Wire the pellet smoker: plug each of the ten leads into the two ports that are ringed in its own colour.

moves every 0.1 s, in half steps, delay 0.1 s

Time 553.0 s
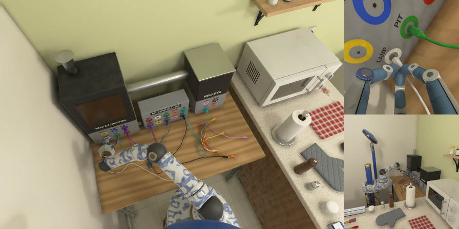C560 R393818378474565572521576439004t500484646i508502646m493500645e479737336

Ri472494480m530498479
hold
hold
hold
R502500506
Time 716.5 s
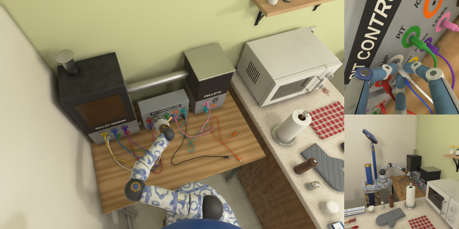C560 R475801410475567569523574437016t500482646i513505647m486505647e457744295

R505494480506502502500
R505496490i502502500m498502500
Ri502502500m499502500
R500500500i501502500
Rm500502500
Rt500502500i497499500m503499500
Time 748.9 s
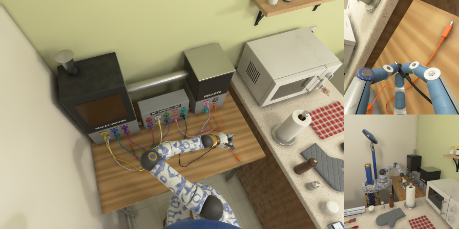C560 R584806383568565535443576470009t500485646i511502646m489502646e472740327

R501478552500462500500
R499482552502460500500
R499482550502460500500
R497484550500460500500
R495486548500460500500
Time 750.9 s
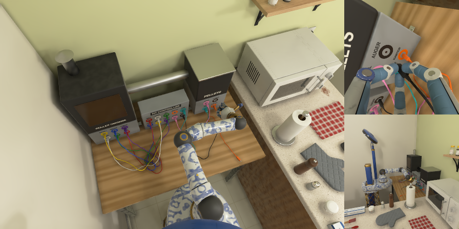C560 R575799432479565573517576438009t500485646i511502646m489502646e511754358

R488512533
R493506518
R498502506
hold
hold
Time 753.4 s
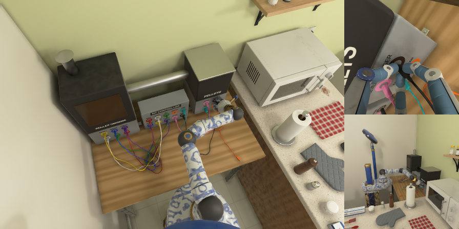C560 R571800445474565571521576438010t500485646i512504646m489504646e515755359

hold
hold
hold
R498502502i492498496m509498496
Ri499500500m501500500
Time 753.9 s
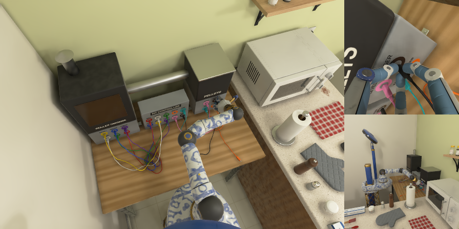C560 R571800445476566572521576438010t500485646i512504646m489504646e515755360

R498502502t500499500i500501500m499501500
R500500500t500498500i501501500m499501500
R503500488t500497500m499501500
R506498476502498500500t500496500i502501500m498501500
R506498476t500498500i502502499m498501499
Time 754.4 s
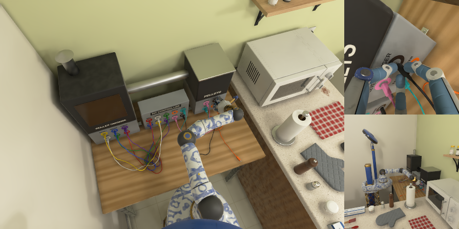C560 R571800443476565572521576438015t500482647i514505647m487505647e515755359

R505496480502498502500
R503498488i502502500m498503500
Ri501502501m498503501
Ri501502501
hold
Rt500503500i497499500m502500500
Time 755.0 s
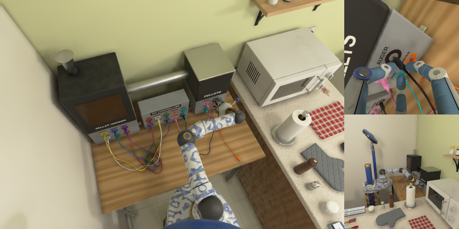C560 R571800440474564572521577439021t500481647i516508647m484508647e514754359

Rt500505500i495498500m505498500
R500502500t500505500i495498500
Rt500505500i495498500m504498500
R500502500t500505500i495497500m505498500
Rt500505500i495497500m504498500
Rt500505500i495497500m505497500
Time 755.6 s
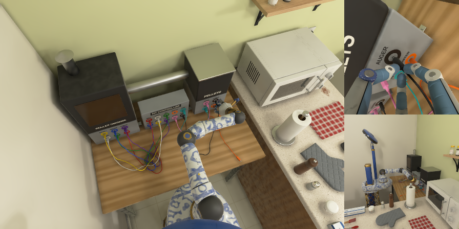C560 R571800440474564572521577439008t500488647i510506647m490506647e515754359

R498500502t500505500i495497499m505497500
Rt500502500i498499499m501499500
R498498506t500505498i493496497m506497497
R497498508i493495496m506496496
R495496510
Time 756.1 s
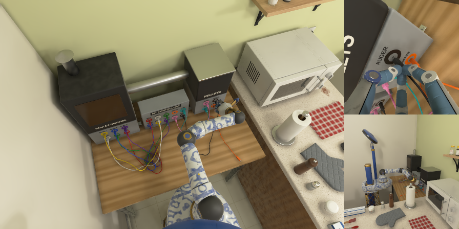C560 R571800440474564572521577439000t500493647i507505648m493504648e515754359

R493494514
R493494516
R493494518
R491496517
R489498519m507494496
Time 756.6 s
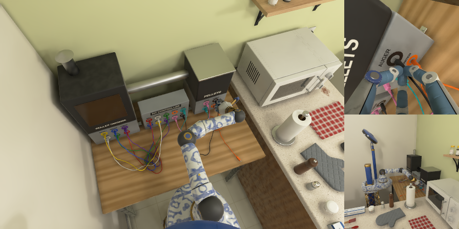C560 R571799441475565572521576439001t500495646i506508648m492507648e515754359

R491500515
hold
hold
R496500504
R498500494t500498499i497495497m503496497
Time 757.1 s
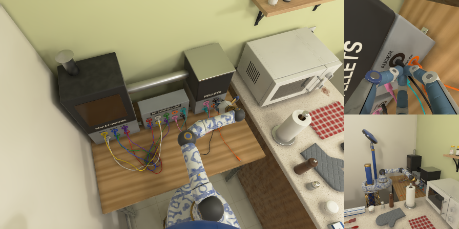C560 R571798442475565572521576439001t500495646i507507648m492507648e515753359

R498500494t500491500i505500498m495501498
R498496494t500487500i510504498m490505499
R503486488500500500500i510505499
R509476481500502500500i507504500
R515472479500512500500
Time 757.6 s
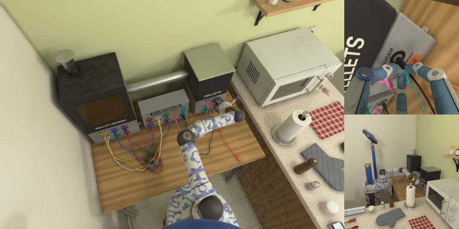C560 R571797440474564572521577439018t500482646i515509646m486508646e514752359

R519472479500522500500t500499500e473492490
R521478483500532500500
R525484486500538500500
R525490484498540498500
R525496484498540498500
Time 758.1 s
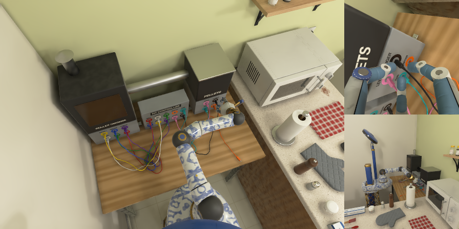C560 R577791435491564576507577436024t500480646i518510646m483510646e507750357

R523498483500540500500
R523500481500540500500e463508482
R523502479500540498500e465512482
R523504479498540498500e467510482
R522506477498540498500e469508482
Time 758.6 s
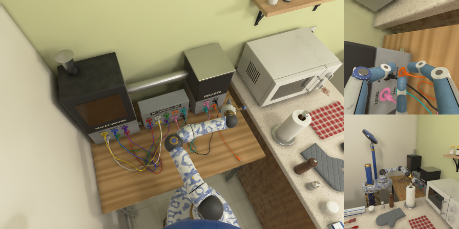C560 R584790430518564574484577438024t500480646i518510646m483510646e497751352

R522508477500540498500e471506482
R520508473500540500500e473504482
R520508473500540500500e477506484
R520508471498540498500e477506484
R518510471498540498500
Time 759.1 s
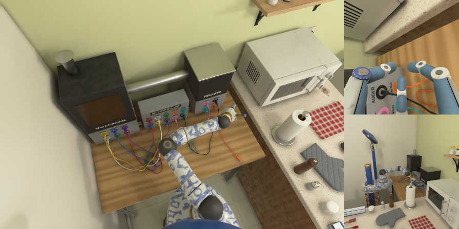C560 R590792423544564563463577448024t500480646i518510646m483510646e490752347

R516512471500540500500
R514512469500540500500
R514512465498542500500
R512512465498542500500e492530495
R512514465498540500500
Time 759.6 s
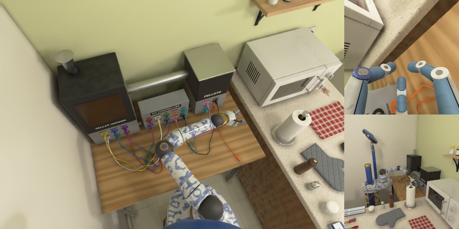C560 R595795414564564543446577464024t500480646i518510646m483510646e486752344

R510514465500540500500
R508512464500542500500
R508512462500542498500
R506514462498540500500
R504514462500540500500
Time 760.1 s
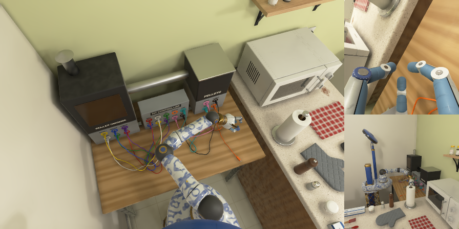C560 R598799404575564517437577486024t500480646i518510646m483510646e486763344

R502516462500540500500
R500516464500540500500e521536509
R498514464498542500500
R496516464498542500500
R494516464500540500500
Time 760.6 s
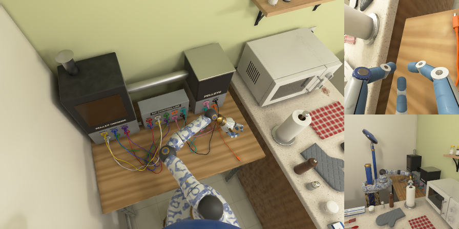C560 R598803393576564489437577509024t500480646i518510646m483510646e491772346

R494516464500540500500
R492516465500540502500
R492518467500540502500
R490518467500540500500
R488518469498540500500
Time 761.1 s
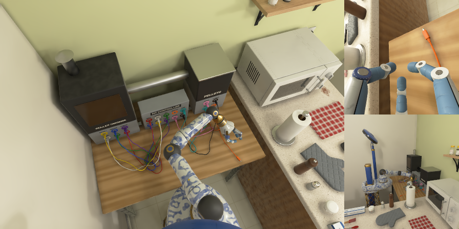C560 R596807383567564462444577532024t500480646i518510646m483510646e497775349

R486520471498540502500
R486522473500538502500e527482518
R488520475500536500500e525482516
R489520479500530500500
R495524482500520500500
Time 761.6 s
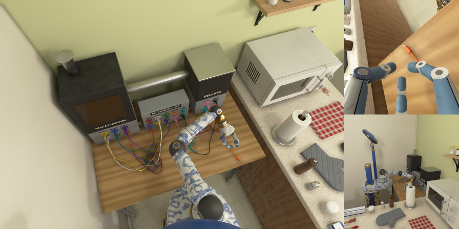C560 R592812375549564441459577549024t500480646i518510646m483510646e504773353

R501526484500510502500
R503516490
hold
hold
hold
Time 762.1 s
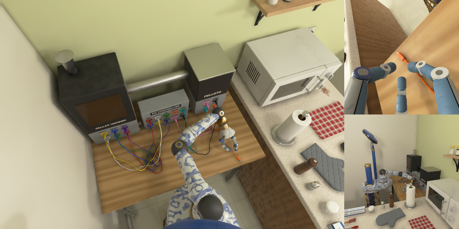C560 R591817372543564437463577553024t500480646i518510646m483510646e507775354

R509502489t500501500i499499500m502499500
R518504475500498500500t500507497i492495496m509495496
R524508466t500502499i498499499m502499499
R524512466500496498500t500498501i501501501m497501501e490502495
R524520469e490494497
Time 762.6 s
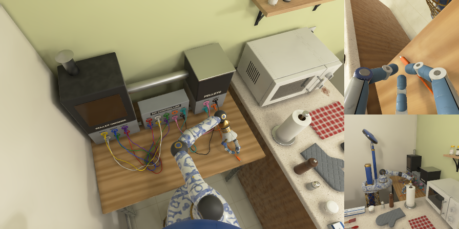C560 R595819366544564437463577552015t500484645i514508644m487507644e506776353

R518524473500496500500e492496497
R513528479m499501501e498512496
R509532487e498516494
R507530492e502510498
R502522496e502502500
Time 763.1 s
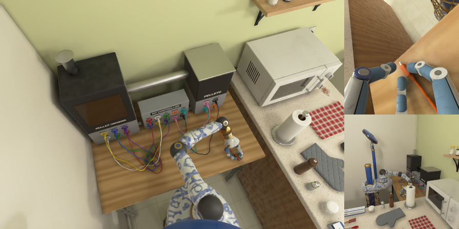C560 R599826361545564438462577551023t500481647i516510646m483510647e505777353

R500512498e502496502
hold
Ri501503502m500504501
Ri502504502m500506501
Rt500504500i489496500m511497499
Ri478491490m522492491
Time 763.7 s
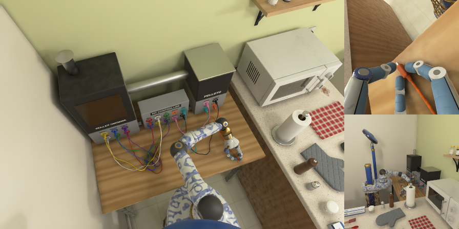C560 R599828361546564438462577552020t500481647i516507646m483506646e505776353

R502504498i480492490m519492491
Ri482497491m516497492
Ri483500492m516500493
hold
Ri483499492
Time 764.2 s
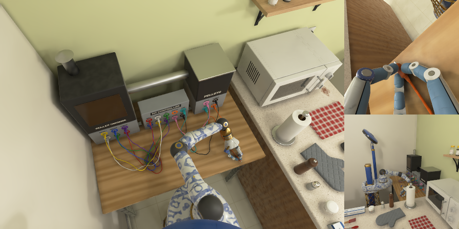C560 R600828360545564438462577551009t500485647i511502645m488501645e505777353

hold
hold
hold
R498484502
R498468502500498500500
R504456504500490500500
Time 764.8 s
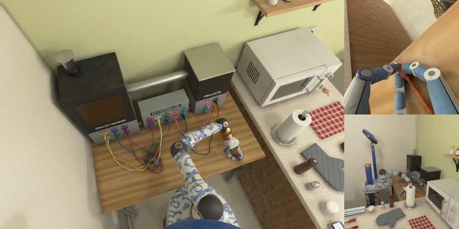C560 R599827361545564438462577551010t500485647i511502646m488502646e505776353

R513452509500480500500
R519452513500470500500
R521454517500464500500
R517456521500462498500
R512460525500462498500
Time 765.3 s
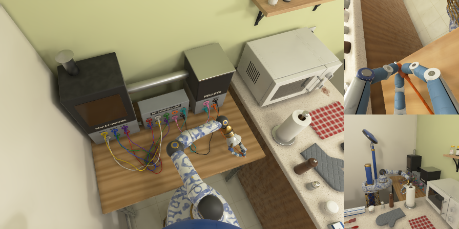C560 R603815363557565449452576543010t500485647i511502646m488502646e499770352

R506466526500462500500
R504468528500462500500
R500470532500462498500
R494472534500462498500
R490474535500462500500
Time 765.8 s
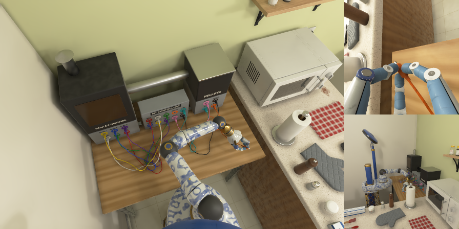C560 R606806371571564471440577524010t500485647i511502646m488502646e491763348

R488474537500462500500
R482476537500462500500
R477478539500462500500
R473480538502462500500
R469482538502462500500
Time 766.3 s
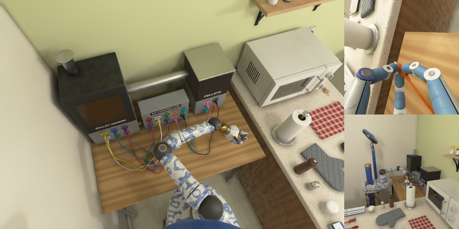C560 R602799382576564497436576501010t500485647i511502646m488502646e484752342

R465482538500462500500
R463484538500462500500
R459484537502464500500
R453486537502464500500
R450488537500462500500
